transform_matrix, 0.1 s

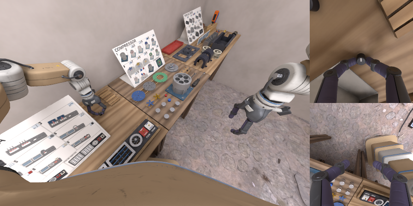R 297 -302 211, 0 0 -100, -98 21 0, 50, tips 0 -34 146, 0 33 146. L 401 390 20, -15 -6 -99, 35 -94 0, 16, tips 0 16 146, 0 -16 146. Base. Camera 91 6 607, 58 5 -81, 8 -100 0
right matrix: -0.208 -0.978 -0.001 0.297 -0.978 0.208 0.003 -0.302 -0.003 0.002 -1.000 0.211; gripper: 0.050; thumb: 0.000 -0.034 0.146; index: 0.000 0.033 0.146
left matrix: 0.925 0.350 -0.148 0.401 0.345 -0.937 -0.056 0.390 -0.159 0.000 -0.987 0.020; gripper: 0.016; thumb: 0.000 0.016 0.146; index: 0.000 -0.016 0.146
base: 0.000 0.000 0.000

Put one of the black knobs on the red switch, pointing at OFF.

right matrix: -0.208 -0.978 -0.001 0.297 -0.978 0.208 0.002 -0.302 -0.002 0.002 -1.000 0.211; gripper: 0.051
left matrix: 0.926 0.350 -0.140 0.405 0.346 -0.937 -0.051 0.391 -0.149 -0.001 -0.989 0.045; gripper: 0.001; thumb: 0.000 0.001 0.139; index: 0.000 0.007 0.136
